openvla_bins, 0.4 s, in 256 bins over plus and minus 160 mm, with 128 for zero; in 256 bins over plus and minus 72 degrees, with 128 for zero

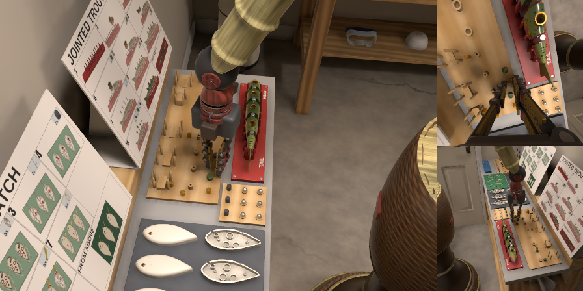R -8 38 1047, -2 65 76, 93 28 -22, 16. Base. Camera 852, 2 -65 -76

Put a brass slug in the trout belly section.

128 128 128 128 128 128 0 128 128 128
